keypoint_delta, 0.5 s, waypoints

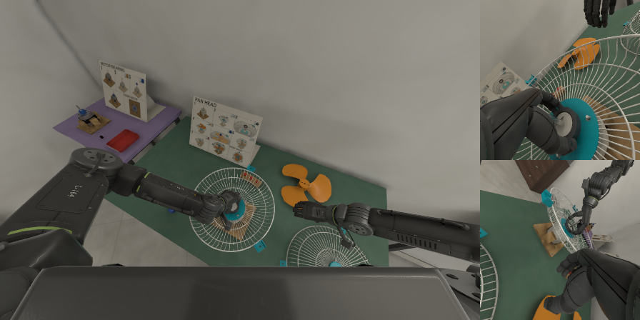R 251 637 187, 4 96 26, -97 -3 25, 46, tips 13 10 105, 17 69 105, 4 69 105, -11 69 102, -23 71 92. L -32 659 232, 0 100 0, -61 0 -79, 50, tips 13 -9 104, 20 -71 105, 5 -72 105, -8 -34 53, -18 -33 48. Base. Head 0 54. Camera 790, 0 81 58, 100 0 0

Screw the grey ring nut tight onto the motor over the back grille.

R500500500505500499496500502t500500500i500500500m500500500r500500500l500500500 L494501501502502537521496462t502470493i499515499m500516497r500500497l500500497 B500499500 E501500
